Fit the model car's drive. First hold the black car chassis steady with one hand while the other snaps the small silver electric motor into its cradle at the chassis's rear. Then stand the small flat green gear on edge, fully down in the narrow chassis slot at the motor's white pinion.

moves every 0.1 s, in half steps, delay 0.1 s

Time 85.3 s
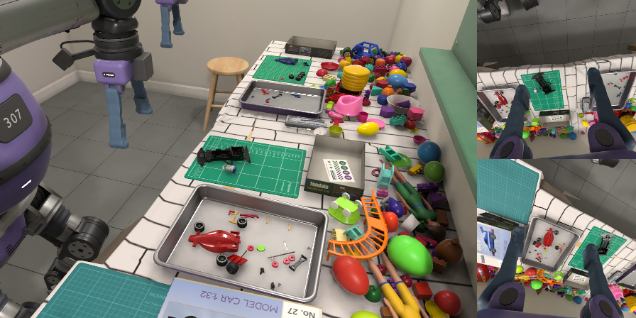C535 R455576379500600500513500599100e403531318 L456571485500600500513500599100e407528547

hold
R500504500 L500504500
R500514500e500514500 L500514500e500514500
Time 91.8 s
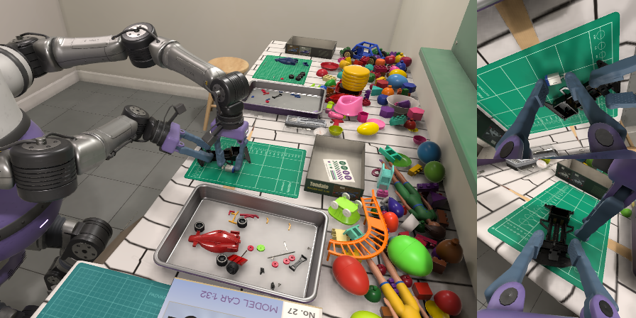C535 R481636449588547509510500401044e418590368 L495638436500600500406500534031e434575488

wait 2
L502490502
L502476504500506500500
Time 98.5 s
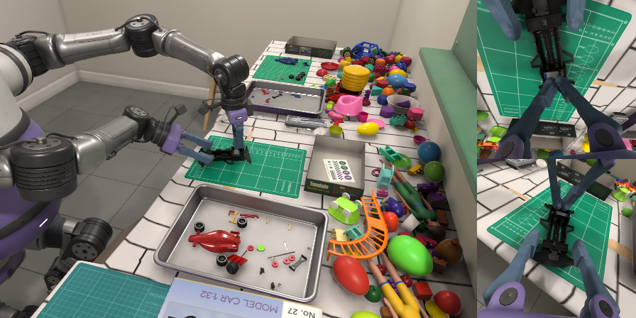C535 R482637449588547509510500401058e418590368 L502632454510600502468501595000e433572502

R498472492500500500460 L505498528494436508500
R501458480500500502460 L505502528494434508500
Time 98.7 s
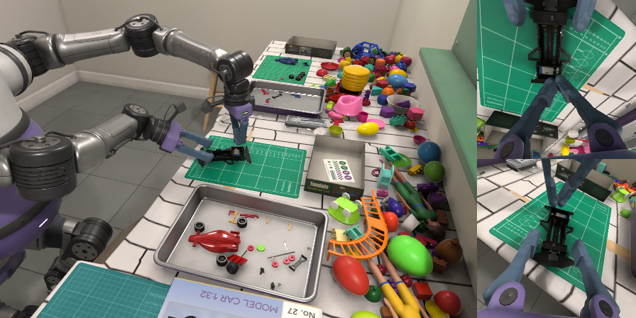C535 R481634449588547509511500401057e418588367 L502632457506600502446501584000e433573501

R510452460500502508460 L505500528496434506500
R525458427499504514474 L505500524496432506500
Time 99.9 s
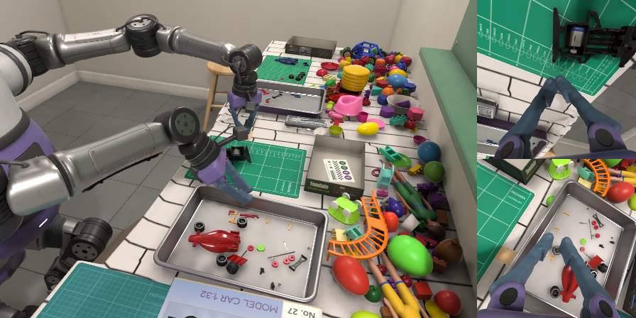C535 R509624383560580500499501400013e413579333 L505632469500600500415500447000e433573504

R533522421499504516500 L502500512500432500500
R526534441498502510500 L504500510500432500500
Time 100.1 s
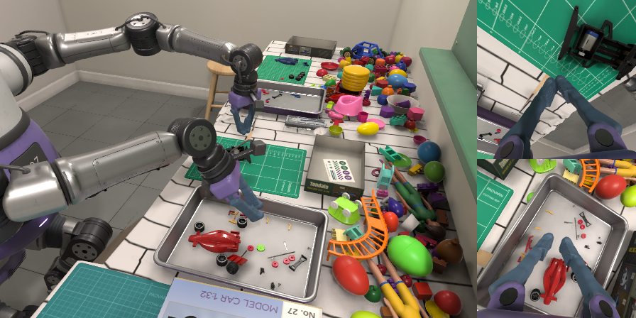C535 R513626374554584499498501400013e413580334 L505632470500600500432500427000e433572504

R518540461498502506500 L504500510500434500500
R509534478498502504500 L502500508500436500500
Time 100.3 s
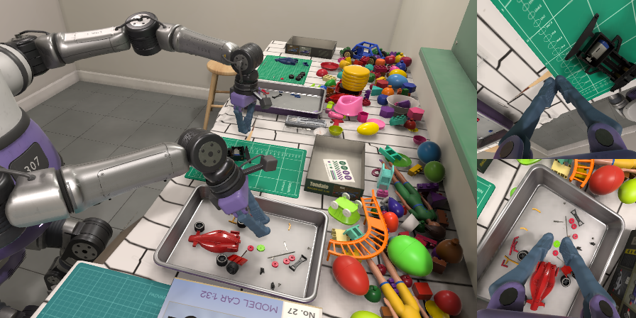C535 R515631369552585499497501400013e414583335 L506632472500600500452500412000e433572504

R504522490 L500500508500444498500
R502510496 L500500506500460500500
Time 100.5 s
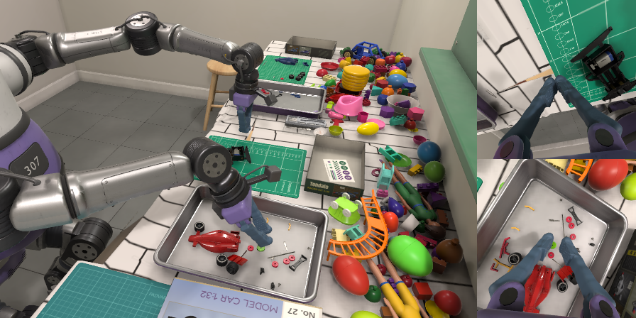C535 R515633368551586498497500400013e414584336 L506632472500600500473500404000e433572505

L500500504500476500500
L500502502500490500500
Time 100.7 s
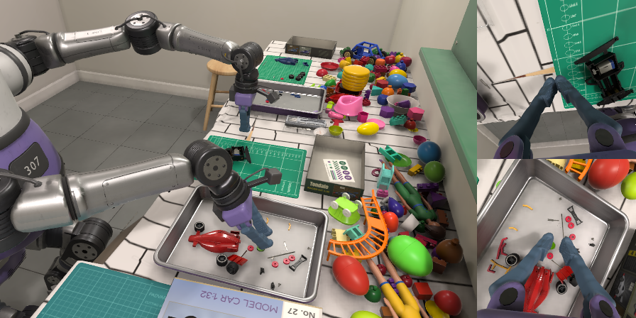C535 R515634368551586498497500400013e414584336 L506632473500600500483500401000e433572505

hold
hold
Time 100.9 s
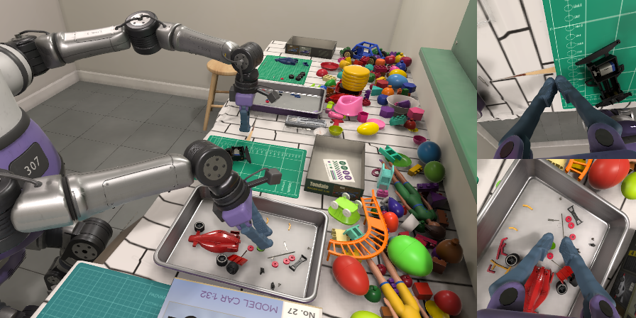C535 R515634368551586498497500400013e414584336 L506632473500600500484500401000e433572505

R500504504
R500510508
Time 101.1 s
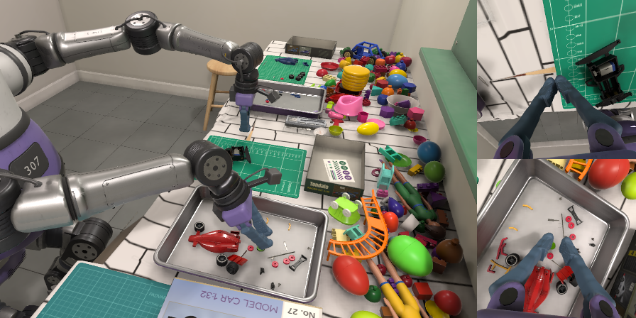C535 R515634368551586498497500400013e414584336 L506632473500600500484500401000e433572505

R500514510
R500514508
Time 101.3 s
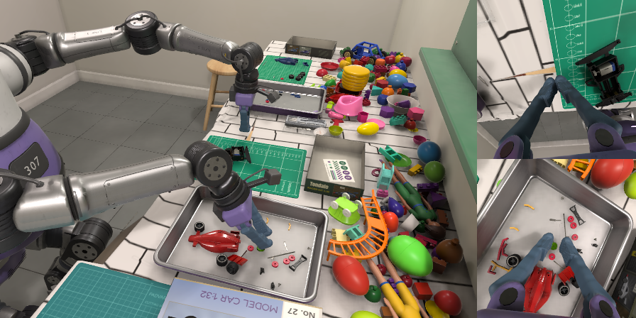C535 R515635369551586498497500400013e414585337 L506632473500600500484500401000e433572505

R498516506502498500500
R498518502
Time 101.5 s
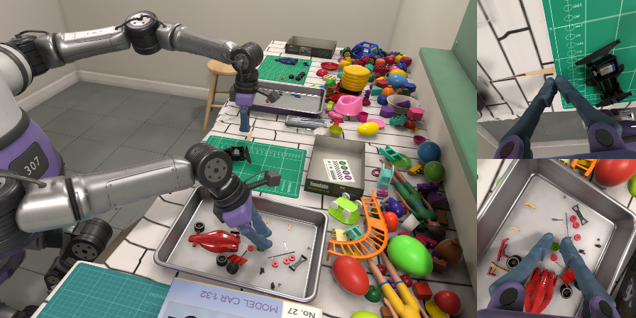C535 R515637370551586499497500400013e414586337 L506632473500600500484500401000e433572505

R500514500500500500500
R500510500
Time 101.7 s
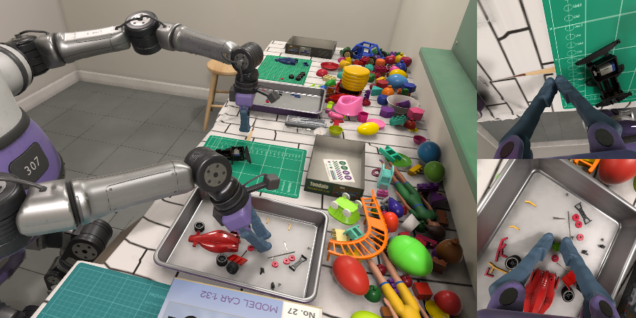C535 R515639370551586499497500400013e414587337 L506632473500600500484500401000e433572505

R500506500
R500508498
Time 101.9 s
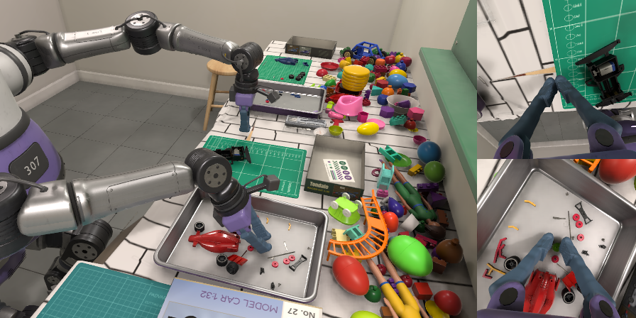C535 R515639370551586499497500400013e414587337 L506632473500600500484500401000e433572505

R500508496
R500506494
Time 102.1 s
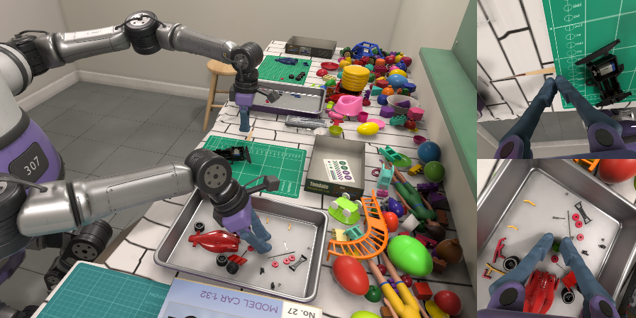C535 R515639370552586499497500400013e414587337 L506632473500600500484500401000e433572505

R500506494
hold
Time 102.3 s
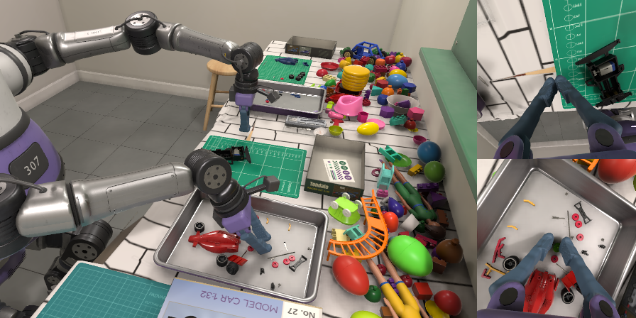C535 R515639369552586499497500400013e414587336 L506632473500600500484500401000e433572505

R500506496500500500495
hold
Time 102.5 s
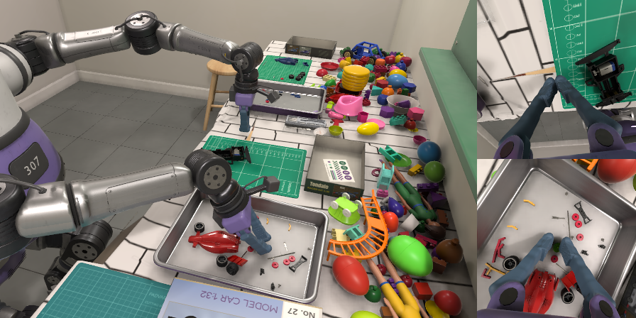C535 R515639369552586499497500400013e414587336 L506632473500600500484500401000e433572505

hold
R500508500500500502497
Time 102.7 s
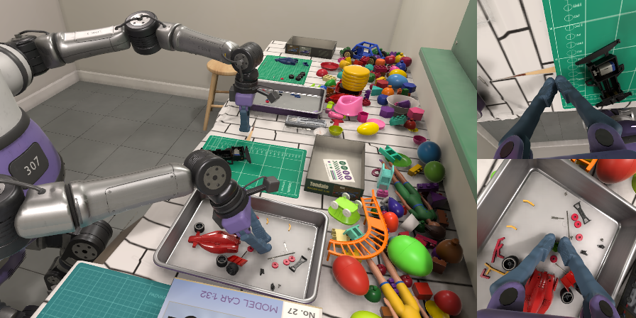C535 R515639369552586499497500400007e414587336 L506632473500600500484500401000e433572505

hold
hold
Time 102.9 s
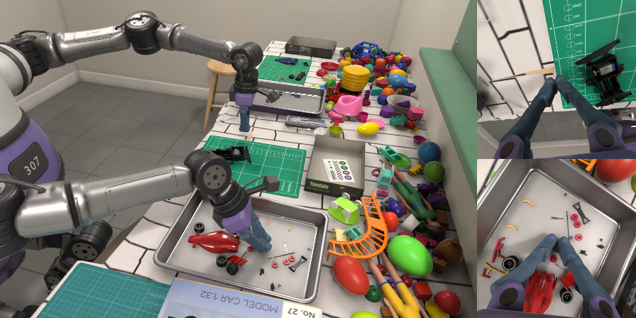C535 R515639369552586498497500400002e414587336 L506632473500600500484500401000e433572505

R500510500502500500503
R500506500
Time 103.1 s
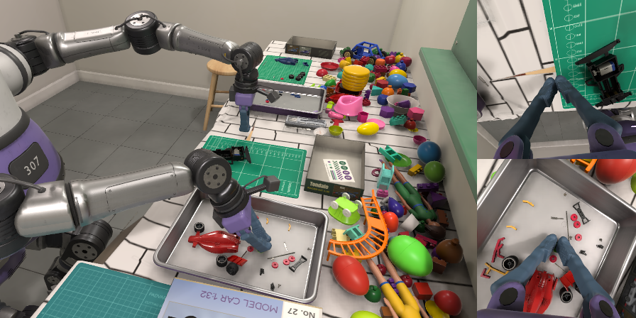C535 R515638369552585499497500400002e414587336 L506632473500600500484500401000e433572505

R500500500
R500494500
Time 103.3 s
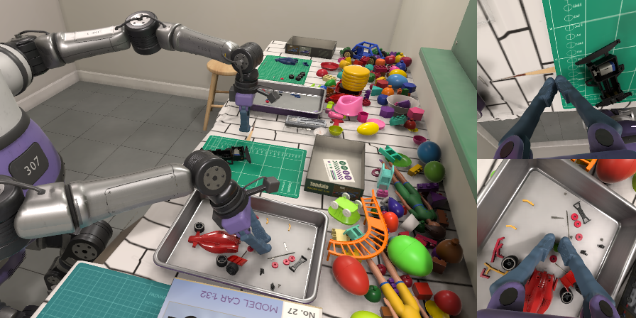C535 R515639369552586499497500400008e414587336 L506633473500600500484500401000e433572505

R500492500500500500500
hold
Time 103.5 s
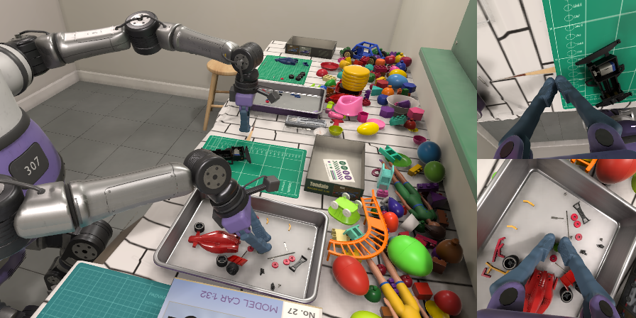C535 R515638369552586499497500400008e414587336 L506632473500600500484500401000e433572505

hold
R500500500500500500492
hold
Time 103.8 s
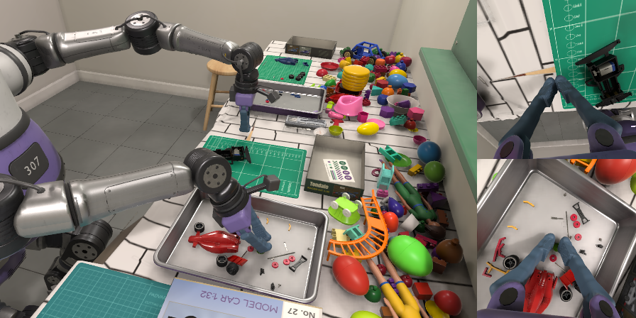C535 R515638369552586499497500400008e414586336 L506632473500600500484500401000e433572505

hold
hold
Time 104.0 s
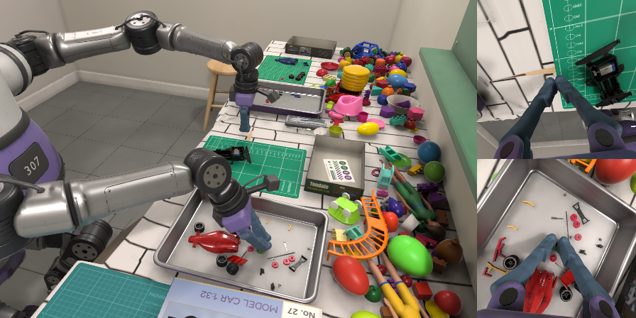C535 R515638369552586499497500400000e414586336 L506632473500600500484500401000e433572505

hold
hold
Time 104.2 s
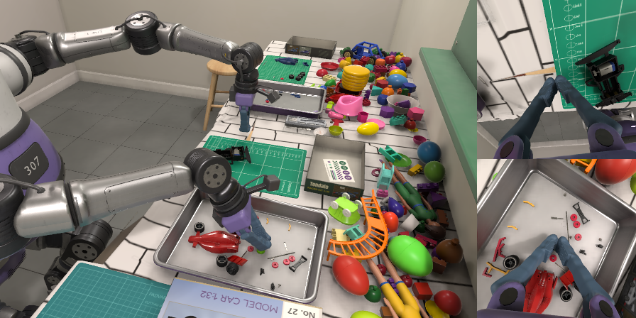C535 R515638369552586499497500400000e414586336 L506632473500600500484500401000e433572505

R500494500500500500513
R498490498
R498492498
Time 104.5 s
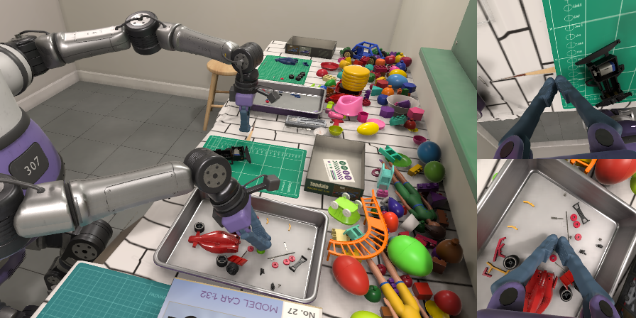C535 R515637369552586499497500400003e414586335 L506632473500600500484500401000e433572505

hold
hold
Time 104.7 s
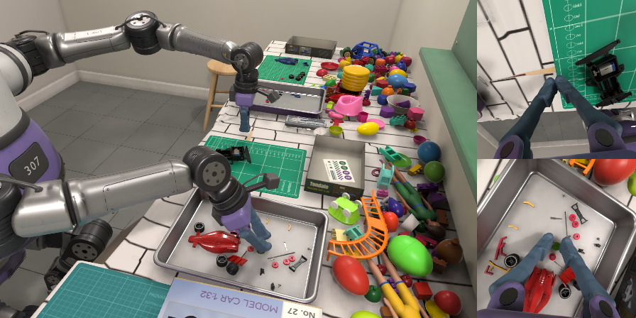C535 R515637368552586499497500400013e414586335 L506632473500600500484500401000e433572505

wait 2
R500508500
R500516500
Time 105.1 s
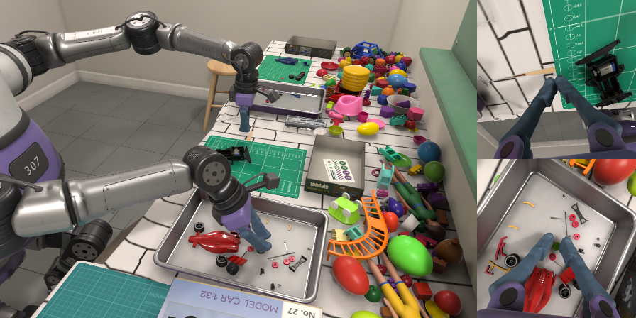C535 R515637368552586499497500400013e414586335 L506632473500600500484500401000e433572505

R500516498
R500510500
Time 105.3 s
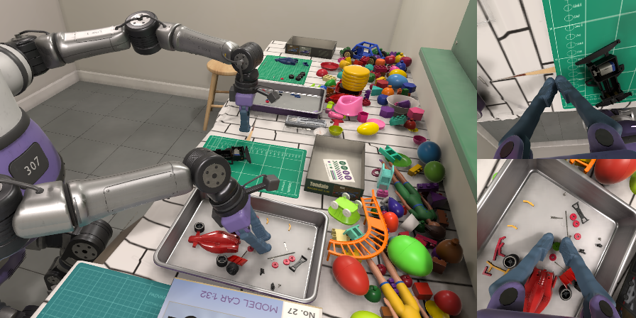C535 R515639368552586499497500400013e414587335 L506632473500600500484500401000e433572505

R500508498
R500508498
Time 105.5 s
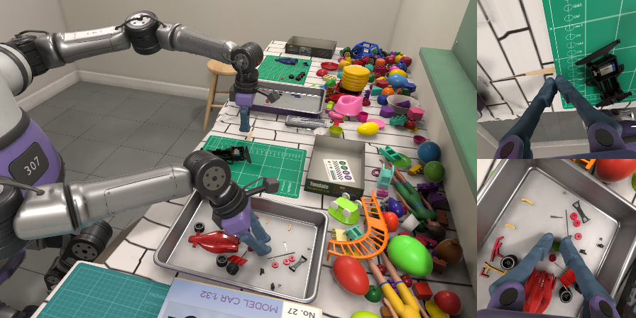C535 R515639368552586499497500400013e414587335 L506632473500600500484500401000e433572505

R500508496
R500508494
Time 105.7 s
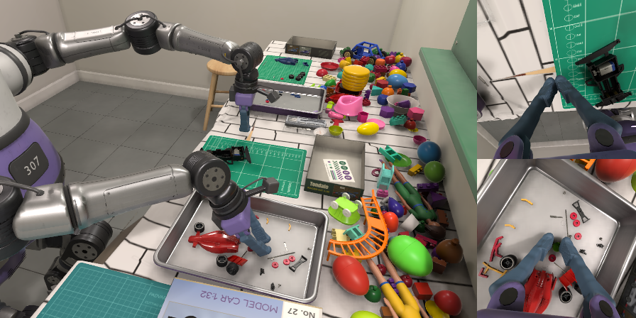C535 R515639368552585499497500400013e414587335 L506632473500600500484500401000e433572505

R500508494
R500508496
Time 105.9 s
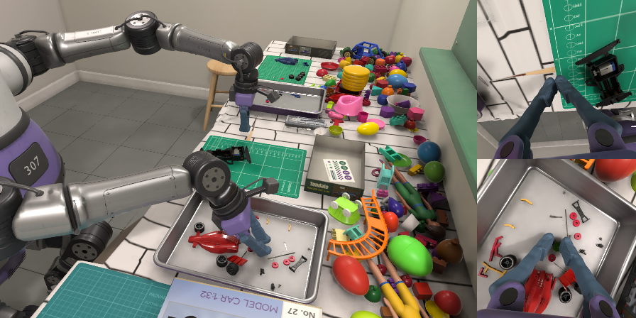C535 R515639368552585499497500400013e414587335 L506632473500600500484500401000e433572505

R500508498500500502495
hold
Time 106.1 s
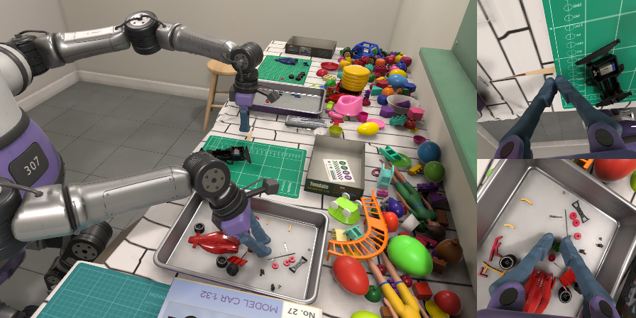C535 R515639367552585499497500400013e414587335 L506632473500600500484500401000e433572505

hold
R500506500500500500500
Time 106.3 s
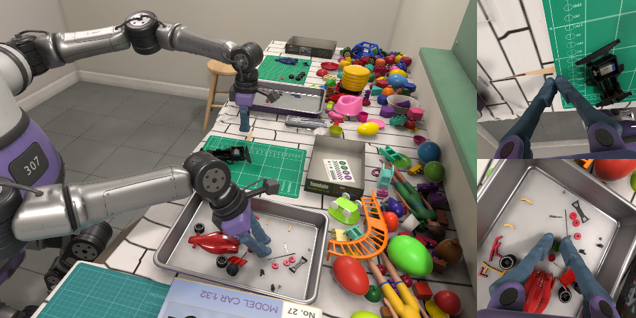C535 R515639367552586499497500400008e414587335 L506632473500600500484500401000e433572505

R500508500500500500497
hold
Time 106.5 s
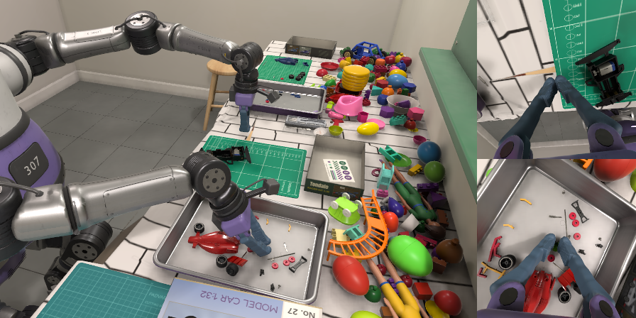C535 R515639367552586499497500400006e414587335 L506632473500600500484500401000e433572505

hold
hold
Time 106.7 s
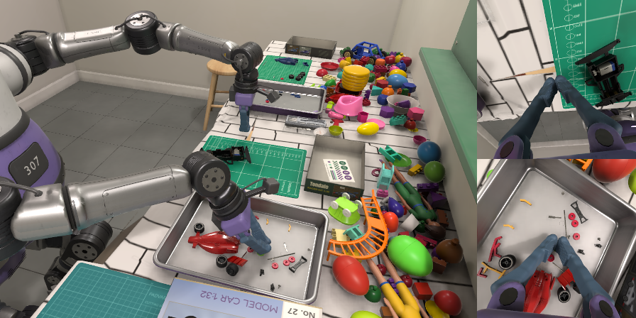C535 R515639367552585499497500400000e414587335 L506632473500600500484500401000e433572505

R500498500500500502510
R500488500
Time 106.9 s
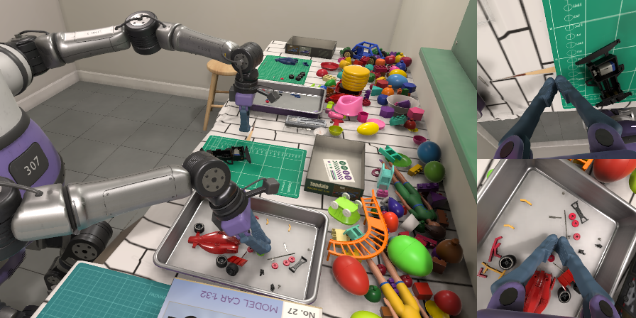C535 R515639367552586499497500400000e414587335 L506632473500600500484500401000e433572505

R500486500
hold
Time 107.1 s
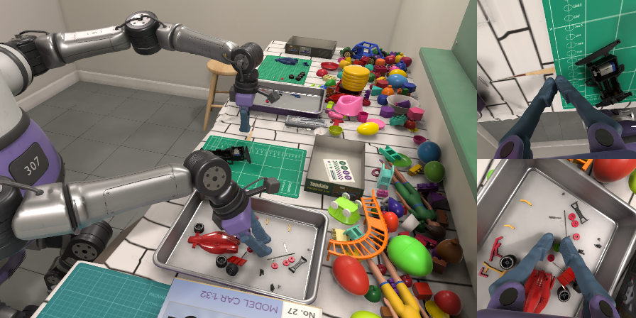C535 R515637367551586499497500400016e414586335 L506633473500600500484500401000e433572505

hold
hold
